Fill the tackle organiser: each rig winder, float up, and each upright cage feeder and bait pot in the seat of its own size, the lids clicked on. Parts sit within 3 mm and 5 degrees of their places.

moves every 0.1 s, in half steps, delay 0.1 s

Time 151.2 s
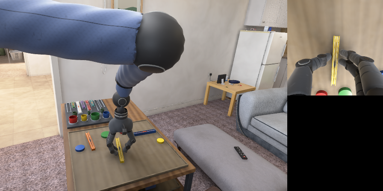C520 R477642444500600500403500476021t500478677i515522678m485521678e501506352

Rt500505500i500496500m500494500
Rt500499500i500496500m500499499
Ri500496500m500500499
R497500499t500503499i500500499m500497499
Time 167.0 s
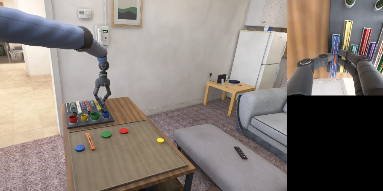C520 R425637589492600497410491458014t500481676i515518678m485517678e422518487

hold
hold
hold
R495502496499500498500
R496506493
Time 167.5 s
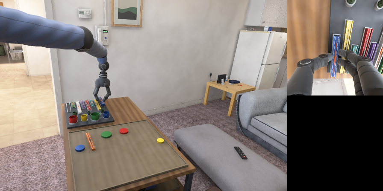C520 R425637589492600498410491458014t500481676i515518678m485517678e422518487

R496508493
R500506496
R498506496
R498506496
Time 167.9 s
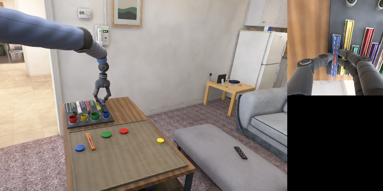C520 R425640589492600497410492458014t500481676i515518678m485517678e421520487

hold
hold
R495500496t500505498i500495498m500495498
R495498496t500502500i500498500m500498500
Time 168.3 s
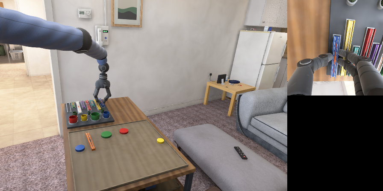C520 R425640589492600497410492458013t500481676i515518678m485517678e420520487

R497494495t500499500i500501500m500501500
R497490495t500498500i500503500m500503500
R497486495t500498499i500504500m500504500
R496484497
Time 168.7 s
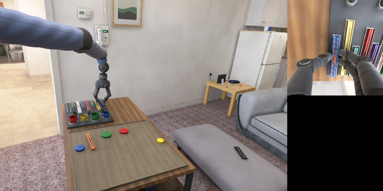C520 R425640589492600497410492458017t500479676i515519678m485518678e421520487

R496488497t500499500m500503500
hold
Rt500499501
hold
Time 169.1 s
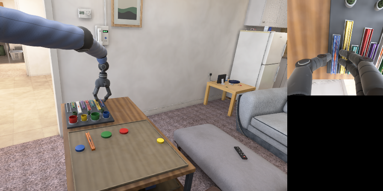C520 R425638589492600497410492458022t500477676i515522678m485522678e422519487

R497494495t500496500i500504500m500504500
R497484490t500496500
R498472480
R500468459
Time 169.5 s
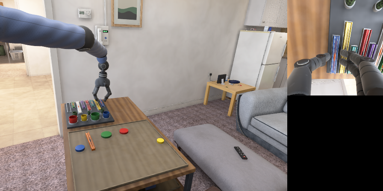C520 R425636588493600497409492458029t500474677i515525678m485525678e423518486

R503470435
R506474415500500500500
R505476401500498500500e599462430
R505484392500498500500e592462431
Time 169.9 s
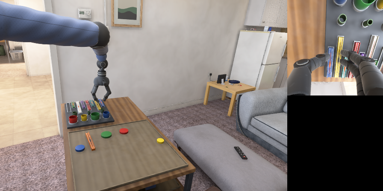C520 R427631574494600498409493458030t500473677i515525678m485526678e444512475

R504488386e585474426
R505492383497500499500e578492421
R507490387
R506498385498500501500
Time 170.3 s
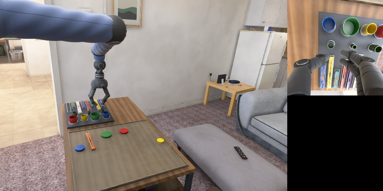C520 R428628553495600499410495457030t500473677i515525678m485526678e464505458

R506496390500500500500
R507498387499498498500
R507498387
R507498387e547496422
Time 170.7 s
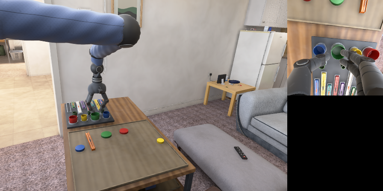C520 R430628526497600499410497457030t500473677i515525678m485526678e478505439

R505498388499500498500
R505498388
R506502385
R506502390497500499500
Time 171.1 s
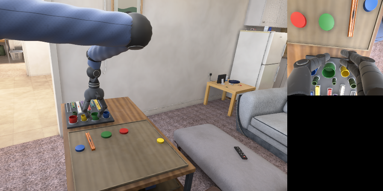C520 R432628502498600500410498457030t500473677i515525678m485526678e488504421

R507506387499500498500e531500415
R505508388
R506512394499498498500
R505518404
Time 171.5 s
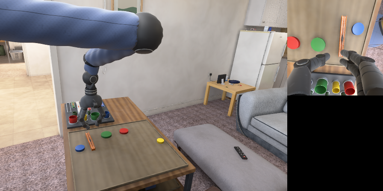C520 R434630479499600500410499456030t500473677i515525678m485526678e496504403

R504522423
R502526449
R500526470
R498518488e501506493
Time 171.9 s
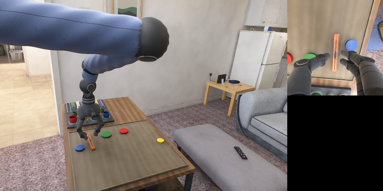C520 R436636464500600500410500456030t500473677i515525678m485526678e499508389

R498510496
hold
R496500500
hold
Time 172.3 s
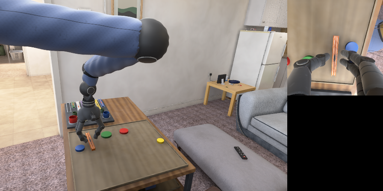C520 R436638463500600500410500456030t500473677i515525678m485526678e499508389

R497498499
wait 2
R498504501
R498512501t500504500i500496500m500496500
R500518500t500505500i500495500m500495500
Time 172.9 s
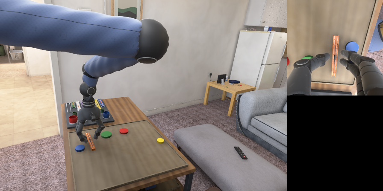C520 R436640464500600500410500456030t500473677i515525678m485525678e499509389

R499518498t500505500i500495500m500495500
R497512499502500499500t500505500i500495500m500495500
R497504499t500505500i500495500m500495500
R497500499t500505500i500495500m500495500
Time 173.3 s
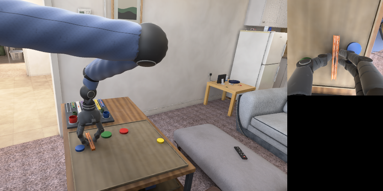C520 R436643464500600500410500456017t500480677i515519678m485519678e498511389

Rt500501500i500499500m500499500
Rt500503499i500498499m500498499
Rt500506497i500496498m500495498
Rt500508497i500494498m500494498
Rm500494498
Ri500494498
Rm500494498
hold
R497500499
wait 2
R497484499
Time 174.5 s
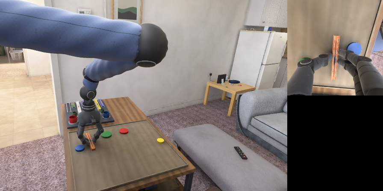C520 R436643464500600500410500456014t500481676i515517678m485517678e498512389

R495470503
R487454518
R475446534499502498500
R458450557501502497500e485474569
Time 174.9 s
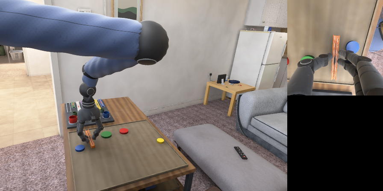C520 R435638465500600501410500456014t500481676i515517678m485517678e498509390

R446460577
R440470587501500497500
R439478588
R440482590501502497500e457480610
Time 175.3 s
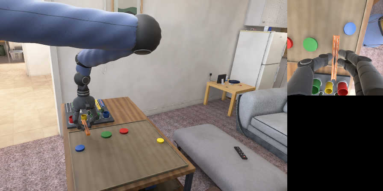C520 R425630480501600501410502457014t500481676i515517678m485517678e494505408

R438486591e448462617
R436490592501502497500e446474609
R437494589e445494596
R437498589504502498500
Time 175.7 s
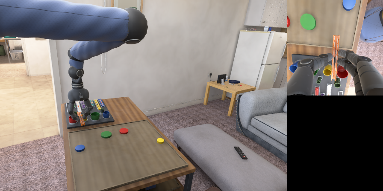C520 R413627499503600501409503458014t500481676i515517678m485517678e483500432

R439494593
R438498591503500496500
R438498591e433506582
R437500589504502498500e434504575
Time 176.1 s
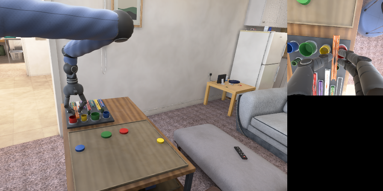C520 R399627519504600502409505459014t500481676i515517678m485517678e469501451

R436500592504502498500
R438502591
R439504588503500496500
R440508587504502498500
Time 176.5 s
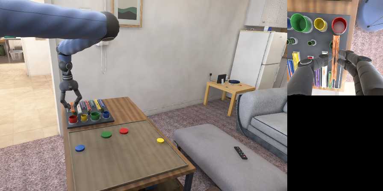C520 R386628538506600502409506459014t500481676i515517678m485517678e454502468

R439512585504502498500
R448518576e425518550
R457522560504500498500
R471524539
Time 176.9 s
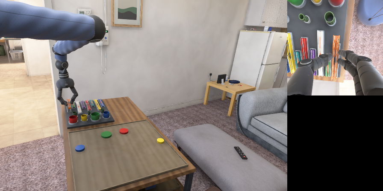C520 R374631556507600503408507461014t500481676i515517678m485517678e436506480

R485526518
R497518506
R498512501502500499500
R499506498
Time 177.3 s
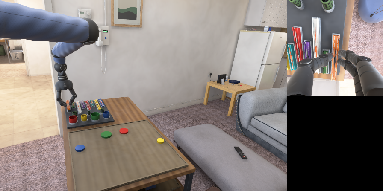C520 R370637562507600504408508461014t500481676i515517678m485517678e430510484

hold
hold
R497498499
hold
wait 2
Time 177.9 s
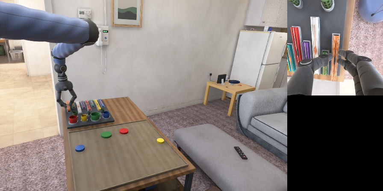C520 R371638562507600504408508461014t500481676i515517678m485517678e430510484

R500500500
R502502499
R501506497
R499508498
R497508499
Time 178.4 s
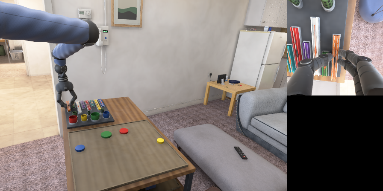C520 R371639562507600504408508461014t500481676i515517678m485517678e430511484

R497506499
hold
hold
hold
Rt500504499i500497499m500497499
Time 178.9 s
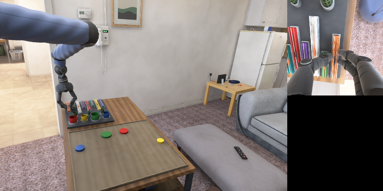C520 R371640562508600504408509461013t500482676i515518678m485518678e430512484

R497496499t500499500i500499500m500499500
R497494499t500498500i500501500m500501500
R498492501t500497500i500503500m500503500
R500488500t500497500i500503500m500503500
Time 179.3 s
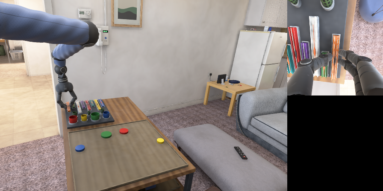C520 R371640562508600504408509461015t500481676i515519678m485519678e430512484

R499484498t500497500
hold
hold
Rt500499500
